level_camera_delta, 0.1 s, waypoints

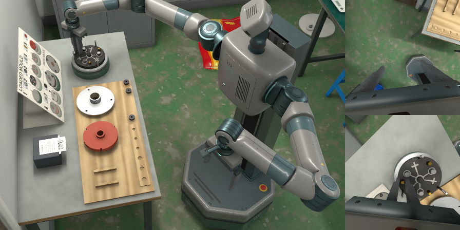R -443 1512 1595, 1 100 0, 82 -1 -57, 20. L 215 1314 758, 0 100 0, -60 0 80, 128. Base. Camera 1608, 3 79 61, 100 -3 0

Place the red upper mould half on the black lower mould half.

R500470500500500500500 L501500499500500500500 B500500500
